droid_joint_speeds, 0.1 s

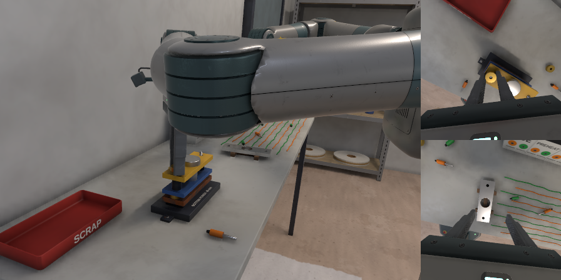R joints 110 67 -112 126 -86 83 -120, 470 -362 944, 0 0 -100, -6 -100 0, 84. L joints 83 31 -82 103 85 -95 102, 593 123 914, 0 0 -100, 51 -86 0, 29. Torso joints 677. Base. Camera 381 786 1194, 20 -94 -29, -97 -22 6

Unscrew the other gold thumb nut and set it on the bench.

[0.00, 0.00, 0.00, 0.00, 0.00, 0.00, 0.00, 0.34, -0.05, 0.00, 0.07, 0.01, -0.04, -0.05, 2.08, 0.99, 0.002, 0.000, 0.000, 0.00]
